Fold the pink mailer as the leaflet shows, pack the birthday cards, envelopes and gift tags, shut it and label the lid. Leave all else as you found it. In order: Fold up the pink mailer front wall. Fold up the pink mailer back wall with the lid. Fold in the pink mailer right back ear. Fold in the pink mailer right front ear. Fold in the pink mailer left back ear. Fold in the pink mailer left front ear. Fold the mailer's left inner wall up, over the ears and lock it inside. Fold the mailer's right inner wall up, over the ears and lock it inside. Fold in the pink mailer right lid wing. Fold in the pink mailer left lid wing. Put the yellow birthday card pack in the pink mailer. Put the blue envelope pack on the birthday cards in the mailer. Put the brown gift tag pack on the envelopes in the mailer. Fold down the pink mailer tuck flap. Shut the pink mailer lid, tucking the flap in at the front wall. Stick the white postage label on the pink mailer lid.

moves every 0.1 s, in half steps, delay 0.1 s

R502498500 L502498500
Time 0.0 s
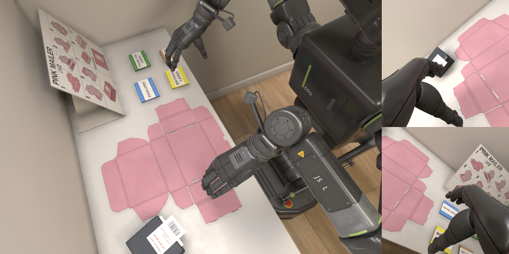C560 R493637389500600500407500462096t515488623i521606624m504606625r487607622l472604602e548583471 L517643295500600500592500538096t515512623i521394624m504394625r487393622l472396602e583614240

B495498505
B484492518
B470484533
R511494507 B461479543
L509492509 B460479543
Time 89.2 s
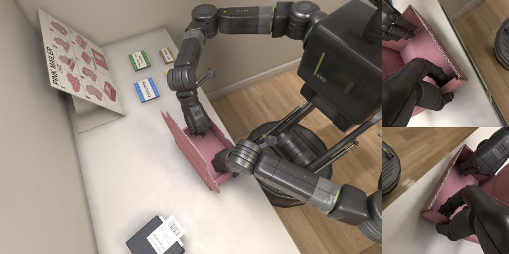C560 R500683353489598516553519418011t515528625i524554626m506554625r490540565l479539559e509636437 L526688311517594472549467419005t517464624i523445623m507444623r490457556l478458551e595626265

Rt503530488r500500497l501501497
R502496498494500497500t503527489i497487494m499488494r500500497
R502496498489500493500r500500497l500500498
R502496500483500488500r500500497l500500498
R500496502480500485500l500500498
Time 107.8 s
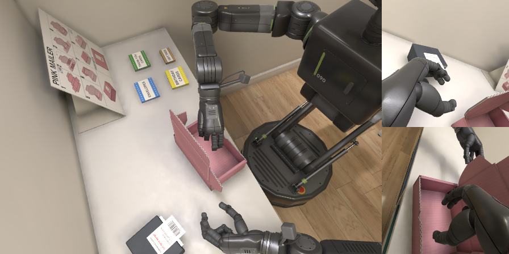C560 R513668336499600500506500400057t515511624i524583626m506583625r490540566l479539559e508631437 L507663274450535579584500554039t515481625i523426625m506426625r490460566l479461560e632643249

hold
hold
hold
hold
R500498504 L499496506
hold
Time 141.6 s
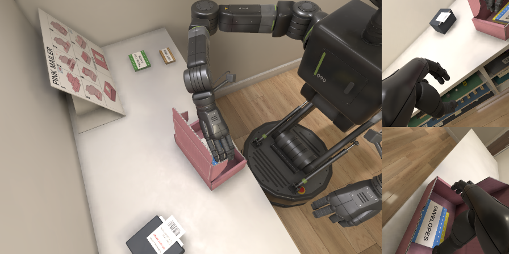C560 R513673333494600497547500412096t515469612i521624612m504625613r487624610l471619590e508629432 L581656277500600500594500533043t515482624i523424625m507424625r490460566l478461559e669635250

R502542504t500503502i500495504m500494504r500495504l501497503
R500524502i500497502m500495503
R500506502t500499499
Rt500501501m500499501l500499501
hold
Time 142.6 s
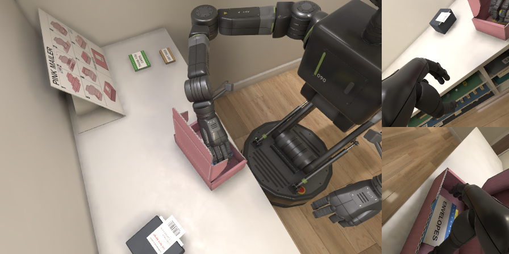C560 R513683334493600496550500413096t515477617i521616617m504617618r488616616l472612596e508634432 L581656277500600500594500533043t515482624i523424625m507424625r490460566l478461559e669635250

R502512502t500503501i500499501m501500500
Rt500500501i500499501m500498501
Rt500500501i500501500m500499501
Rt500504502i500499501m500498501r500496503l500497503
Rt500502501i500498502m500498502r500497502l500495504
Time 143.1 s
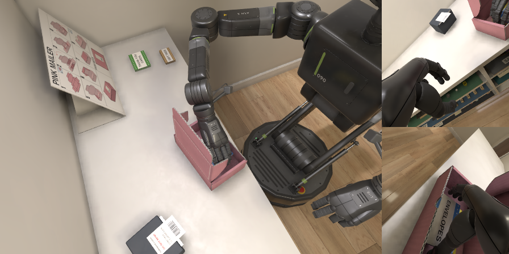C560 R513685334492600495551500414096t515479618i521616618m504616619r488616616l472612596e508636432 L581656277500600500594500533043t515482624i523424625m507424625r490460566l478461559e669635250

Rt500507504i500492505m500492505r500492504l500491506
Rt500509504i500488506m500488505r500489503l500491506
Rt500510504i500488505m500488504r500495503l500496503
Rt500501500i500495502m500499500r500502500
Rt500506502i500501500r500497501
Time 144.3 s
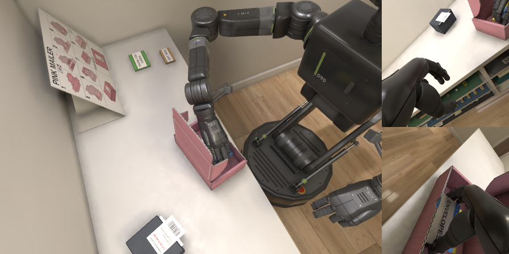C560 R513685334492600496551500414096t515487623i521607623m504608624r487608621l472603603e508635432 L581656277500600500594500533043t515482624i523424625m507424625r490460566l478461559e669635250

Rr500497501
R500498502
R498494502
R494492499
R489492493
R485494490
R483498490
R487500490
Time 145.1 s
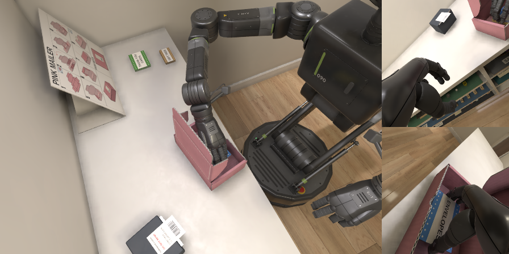C560 R511684332492600496551500414096t515487623i521607623m504608624r488607621l472603603e508635430 L581656277500600500594500533043t515482624i523424625m507424625r490460566l478461559e669635250

R493502495
R498504500t500508502i500496501m500498500
Rt500502500i500499500m500499500r500499500
Rt500499500i500501500m500501500r500501500
Rt500499500i500502499m500502499r500502499l500501499
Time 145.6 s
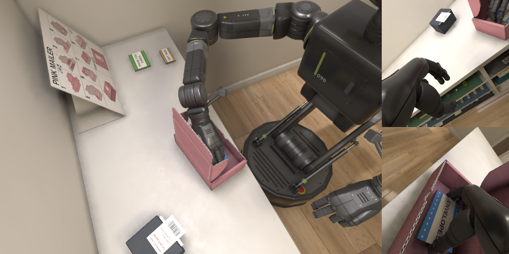C560 R509685331492600496551500414096t515486622i521607623m504608624r487607621l472603603e508636429 L581656277500600500594500533043t515482624i523424625m507424625r490460566l478461559e669635250

Rt500499500i500502499m500502499r500503499l500502499
Rt500499500i500502498m500503498r500503498l500503498
R500498502t500495498i500507496m500507496r500506496l500509494
Rt500490494i500509495m500508495r500507495l501507495
Rt500492496i500506497m500505497r500504497
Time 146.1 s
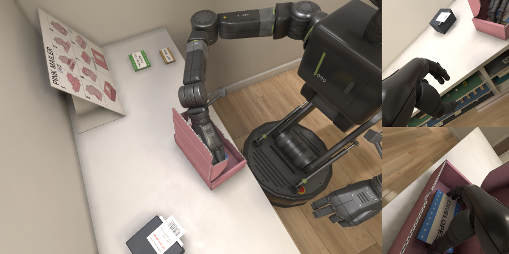C560 R509685331492600496551500414096t515482621i521614620m504615621r487613618l472607601e508636429 L581656277500600500594500533043t515482624i523424625m507424625r490460566l478461559e669635250

Rt500496497i500500499m500501499r500502499l500504497
Rt500501500i500498501m500498501
Rt500502500
Rl499503497
hold
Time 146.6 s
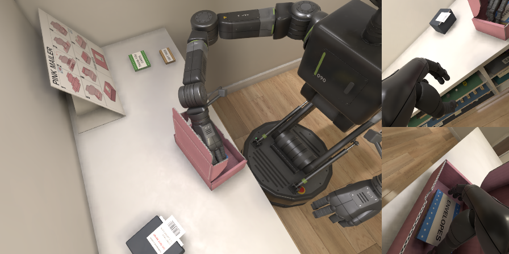C560 R509685331492600496551500414096t515478618i521616619m504616619r487617616l473611598e508636429 L581656277500600500594500533043t515482624i523424625m507424625r490460566l478461559e669635250

hold
R502480504l499503497e500484502
R504462504
R507446507
R511444509
R511434509
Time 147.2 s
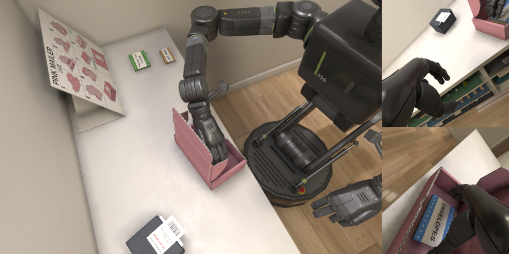C560 R510677331492600495551500414096t515478618i521616619m504616619r487617616l473611598e508632429 L581656277500600500594500533043t515482624i523424625m507424625r490460566l478461559e670635250

R513436512
R511456509
hold
R502498502
hold
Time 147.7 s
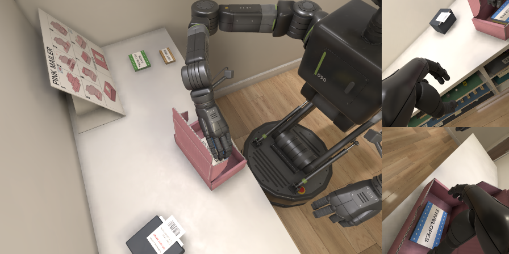C560 R512667333492600495551500414096t515478617i521616619m504616619r487617616l472611598e508627431 L581656277500600500594500533043t515482624i523424625m507424625r490460566l478461559e670635250

Rl499503498
Rt500501501i501498501m500500501r500498501
Rt500504503i501495503m501497502r500481503l500494503
Rt500508505i502493505m501494504r501442492l502464511
Rt500508504i502492504m502492504r502429462l506433493
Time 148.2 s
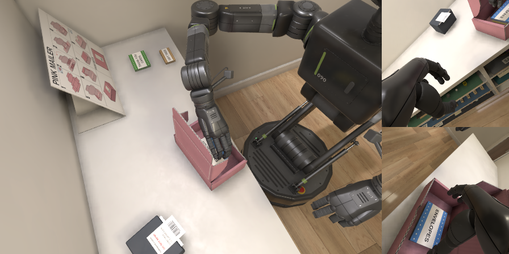C560 R512667333492600495551500414096t515480619i522613621m505614621r487603619l472607600e508627431 L581656277500600500594500533043t515482624i523424625m507424625r490460566l478461559e670635250

Rt500506503m501493504r502451451l506438463
Rm501496502r502482461l507466456
Rl502493471
hold
R501498508500502500500t500501500i500499501m500498500r500500498l500501497
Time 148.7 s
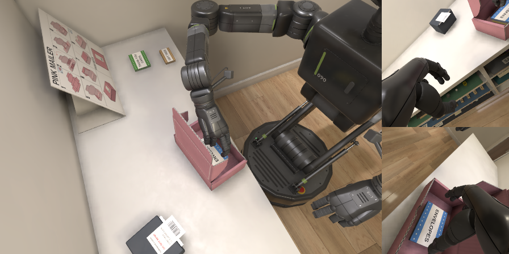C560 R512667333492600495551500414096t515488623i524606624m506607625r490540568l479538562e508628431 L581656277500600500594500533043t515482624i523424625m507424625r490460566l478461559e670635250

R499498542500514500500l500500499e505492547
R497498580500526498500t500502501i500497501m500497500l500500499e513490592
R496496602498534498500i500498501l500500499e523494611
R494498604498534498500t500503501i500498501m500498500e531500610
R486500597500534498500e536500601
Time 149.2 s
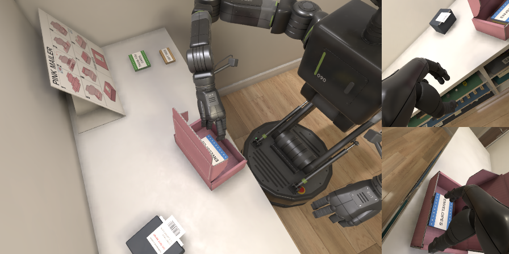C560 R512667349493600496533499406096t515490624i524604625m506603625r490540566l479539560e511626446 L581656277500600500594500533043t515482624i523424625m507424625r490460566l478461559e670635250

R477500590500536498500t500503500i500497500m500497500e542500592
R464500582500536498500t500506501r500500499l500500499e543498582
R455500575500534498500t500502500i500501499r500500499
R445500570500536496500t500502501i500505499
R438500565500536498500t500506501i500503499m500497500r500500499
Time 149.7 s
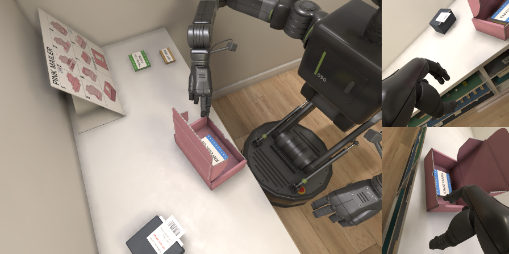C560 R503667372494600498502498400089t515495624i523597627m506601625r490540565l478539559e522626470 L581656277500600500594500533043t515482624i523424625m507424625r490460566l478461559e669635250

R434500563500536498500t500501500i501501499r500500501
R432500560500536498500t500501499i500498499m500497500r500500501l500500501
R432500560500536498500i500497499m500498500
R434500561500536498500t500502500i500499500m500497500l501500500
R434500561500536498500t500509501i500497501m500494500r500500498l501501498
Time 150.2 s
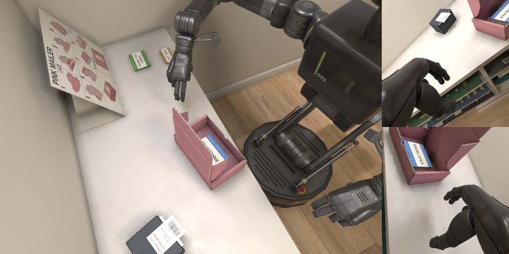C560 R484668390496600500465498406084t515498624i523597625m506596625r490540566l478539560e530628481 L581656277500600500594500533043t515482624i523424625m507424625r490460566l478461559e669635250

R439500559500534500500t500501500i500498500m500499500r499500500l501500500
R461498538500520500500i500498500r500500501
Rr500500501l500500501
hold
hold
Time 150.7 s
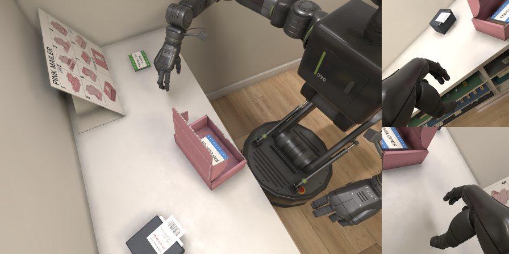C560 R475668399497600500451498413081t515499624i523595626m506595625r490540566l479539560e533628483 L581656277500600500594500533043t515482624i523424625m507424625r490460566l478461559e669635250

hold
hold
hold
R502498498
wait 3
B500500495
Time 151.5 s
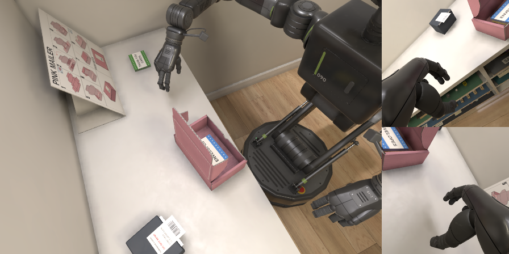C560 R476668398497600500451499413081t515499624i523595626m506595625r490540566l479539560e532628483 L581656277500600500594500533043t515482624i523424625m507424625r490460566l478461559e669635250

B500500481
B500500463
B500500454
B500500457
B500500472
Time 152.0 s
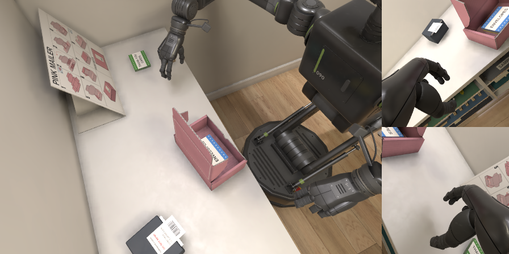C560 R478668417497600500441499419081t515499624i523595626m506595625r490540566l479539560e545628494 L568656284500600500598500522043t515482624i523424625m507424625r490460566l478461559e653635246

hold
hold
hold
hold
hold
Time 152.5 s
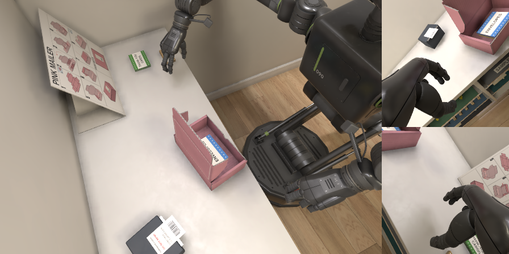C560 R479668419497600500440499420081t515499624i523595626m506595625r490540566l479539560e547628495 L567656285500600500598500520043t515482624i523424625m507424625r490460566l478461559e650635245

R488504533500514500500t500501500i500499500m500498500
R474512565500530498500t500504500
R468516583498536498500t500509501i500497500m500496500r500500498l500500498
R468514581498534498500t500503500i500496500r500501500l501500500
R468514583500536500500t500503500i500499500r500501500l501500500
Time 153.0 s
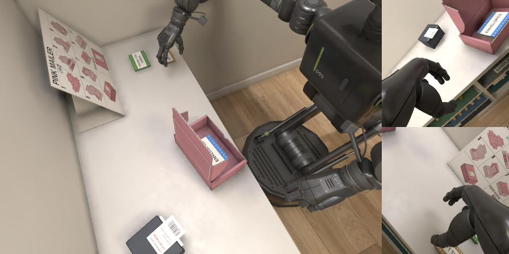C560 R474671433498600500425499434073t515505625i523593626m506592625r490540565l479539559e551628498 L567656285500600500598500520043t515482624i523424625m507424625r490460566l478461559e651635245

R468514579500536500500t500506500i500497500m500496500r500500498l500500499
R468514579500536498500t500499500i500501500m500499500r500499500l500500501
R471512575500532498500t500503500i500498500m500497500l499500500
R482508546500520500500t500497500m501500500l500500501
R494500515
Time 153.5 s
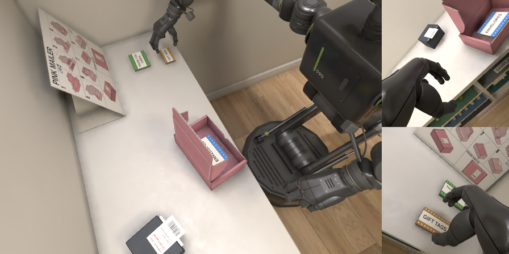C560 R466675454500600500408500461067t515507625i523590626m506588625r490540566l478539559e556628501 L567656285500600500598500520043t515482624i523424625m507424625r490460566l478461559e651635245

Rm500501500
hold
R502498498
hold
R500510500m500499500
R500532498500498500500t500504500i500498500m500497500r500501499l500500499
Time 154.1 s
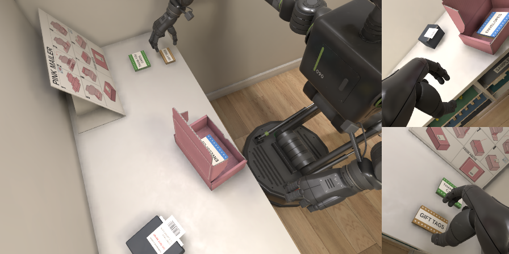C560 R466675454500600500408500461069t515505625i523590626m506589625r490540566l479539559e556629501 L567656285500600500598500520043t515482624i523424625m507424625r490460566l478461559e650635245

R500544498t500500499i500499500r500501500l501500500
R500542500500498500500t500499500i500501500m500499500
R500536500500498500500t500504500i500498500m500497500
R500530500t500503500i500499500m500498500
R502522498t500504500i500496500m500497500
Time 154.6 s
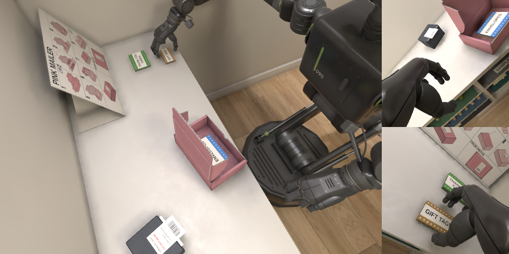C560 R465685454500600500408500460066t515506625i523589626m506586625r490541566l479539559e556629501 L567656285500600500598500520043t515482624i523424625m507424625r490460566l478461559e650635246

Ri500496500
hold
Rt500504500i500499500m500498500
Rt500501500i500499500
Rt500506500i500493500m500495500
Rt500504500i500489500m500495500
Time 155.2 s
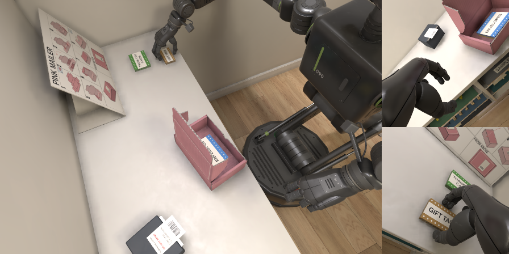C560 R466688454500600500409500460056t515512625i523584626m506582625r490541566l479539559e556630501 L567656285500600500598500520043t515482624i523424625m507424625r490460566l478461559e650635246

Rt500504500i500496500m500495500
Rt500504500i500495500m500495500
Rt500501500i500498500m500499500
Rt500506499i500495499m500498499r500500499l500500499
Rt501512498i500494499m500496499r500500497l500500497
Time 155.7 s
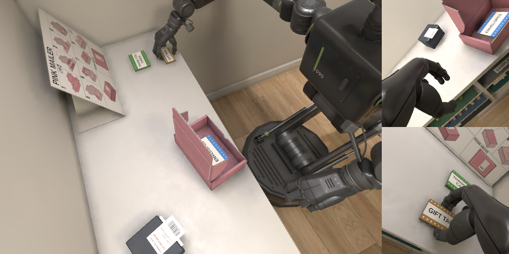C560 R465688454500600500409500460046t515515625i523576626m506576625r490541566l479539559e556630501 L567656285500600500598500520043t515482624i523424625m507424625r490460566l478461559e650635245

Rt501513498i500494499
Rt501514498i499492499m500494499r500500497l501500497
Ri499491499m500493499r500500497l501501498
Rl501501498
Rr500500497l500500498
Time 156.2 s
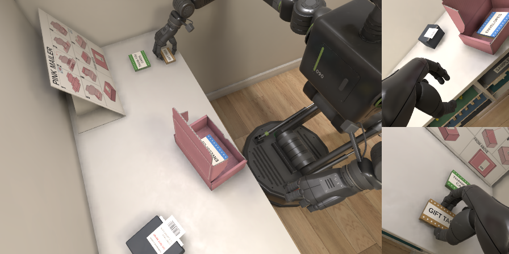C560 R465688454500600500409500460043t515517624i524575626m506575625r490540561l479540555e556630501 L567656285500600500598500520043t515482624i523424625m507424625r490460566l478461559e650635245

R502484496
R505462489r500501497l500500498
R515448474500498500500
R526454455
R536464436500498500500r499501498l500501499
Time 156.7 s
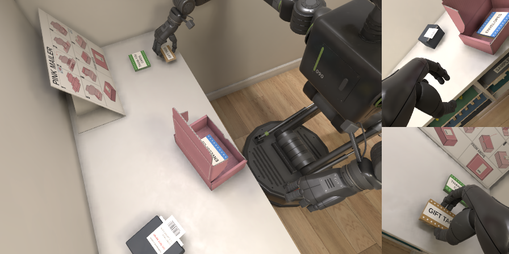C560 R467682451500600500409500459043t515517624i524575626m506575625r491541558l479540553e556629501 L567656285500600500598500520043t515482624i523424625m507424625r490460566l478461559e650635246

R544472421500496500500
R547476413500496500500
R549478409500496500500r500501499l500501499
R549480407500496500500e468494482
R552480405500496500500
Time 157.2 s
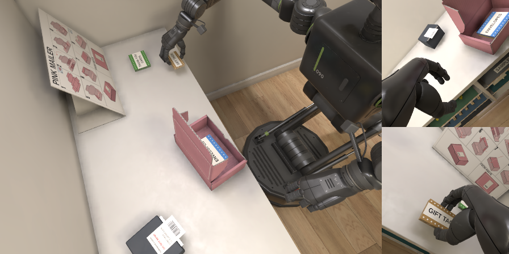C560 R477675431500600500410500457043t515517624i524575626m506575625r490542556l478541551e553629499 L567656285500600500598500520043t515482624i523424625m507424625r490460566l478461559e650635245

R551478407500496500500
R551482407500494498500
R549482407
R552480405500496500500
R551480407500496500500
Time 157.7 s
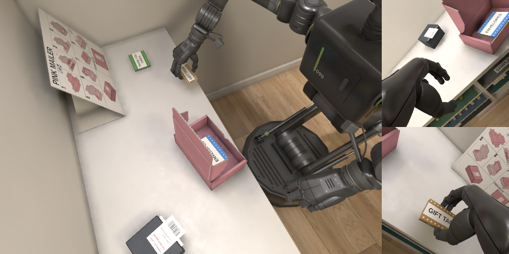C560 R490670406500600500412500453043t515517624i524575626m506575625r490543556l478542551e541628491 L567656285500600500598500520043t515482624i523424625m507424625r490460566l478461559e650635245

R551480407498494500500e444490433
R549482407e444484427
R547482407500496500500e443484417
R541486406500496500500e447490407
R536490404500496500500e451490402
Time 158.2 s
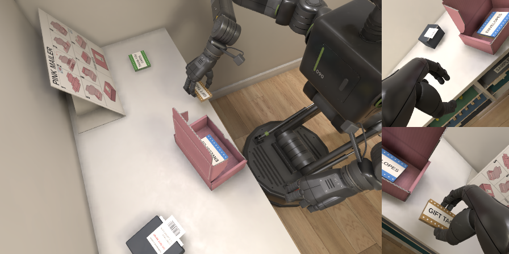C560 R503666381500600500413500450043t515517624i524575626m506575625r490543556l478542551e526625472 L567656285500600500598500520043t515482624i523424625m507424625r490460566l478461559e650635245

R528496403500496500500e460490399
R522502400500494500500t502514498e466494395
R516504397e474496394
R512506397498496500500
R512506397498496500500
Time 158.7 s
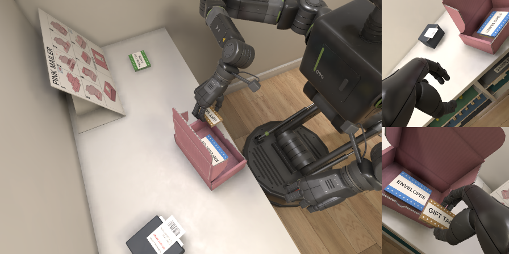C560 R509666354500600501416500447043t516517624i524575626m506575625r490543556l478542551e515623445 L567656285500600500598500520043t515482624i523424625m507424625r490460566l478461559e650635246

R512508397498496500500
R509504421
R504500462
hold
hold
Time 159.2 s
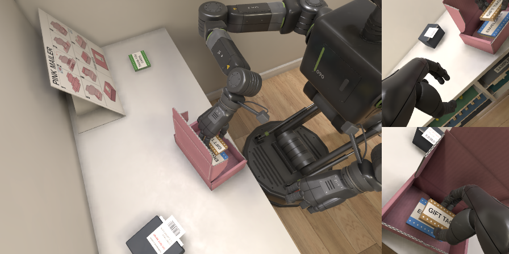C560 R511667331500600500417500444043t516517624i524575626m506575625r490543556l478542551e514624423 L567656285500600500598500520043t515482624i523424625m507424625r490460566l478461559e651635246

hold
R502498502500498500500
R500502502
R494520499500500500500e498504500
R489540495
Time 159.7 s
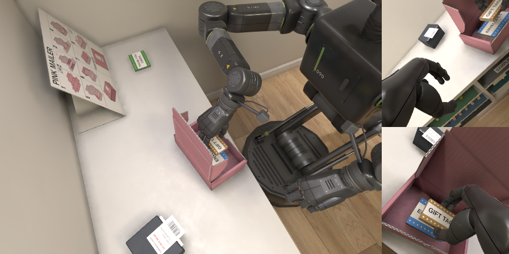C560 R511668331500600500417500444043t516517624i524575626m506575625r490543556l478542551e514625423 L567656285500600500598500520043t515482624i523424625m507424625r490460566l478461559e651635246

R489550495
R493548495
R496540500
R500528502t501510499i499494499m500496499
R500514502t500503500i500498500m500499500
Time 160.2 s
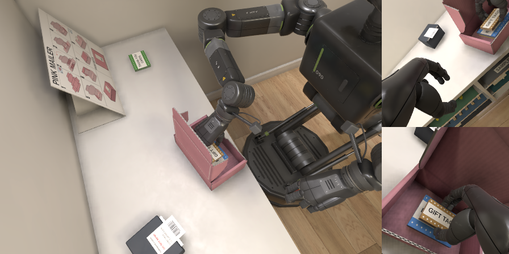C560 R508680330500600500417500444043t516517624i524575626m506575625r490543556l478542551e514631422 L567656285500600500598500520043t515482624i523424625m507424625r490460566l478461559e650635245

Rt500499500i500501500m500501500
Rt500499500
Rt500499500i500502500m500502500
Rt500498500i500503500m500503500
Rt500495500i500507500m500506500r500499502l500499501
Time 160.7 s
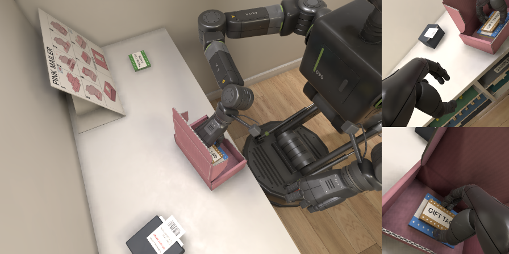C560 R508682330500600500417500444047t516514625i524576626m506576625r490543556l478542551e514632422 L567656285500600500598500520043t515482624i523424625m507424625r490460566l478461559e650635245

Rm500506500r500497503
Rt499497500r500498506l501498505
Rr500499504l501499503
Rt499500500r500500503l501499505
Rr500501504l500499504
